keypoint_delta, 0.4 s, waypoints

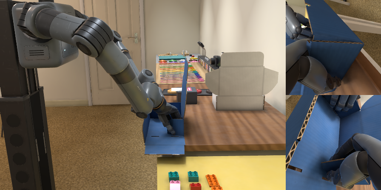R 111 447 1135, 37 92 -14, 42 -3 91, 0, tips 15 36 123, 24 50 123, 6 51 123, -13 54 120. L 103 444 1343, 61 79 -1, 5 -2 100, 5, tips 15 -34 124, 24 -55 124, 6 -56 124, -14 -58 120. Base. Camera 1247, -1 25 97, 100 4 0

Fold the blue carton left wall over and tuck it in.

R502518498495502498495503498t504514496i500495498m500498499r500500500 L503500518502500463501493473t505468486i499515494m500508497r500503499 B500500499
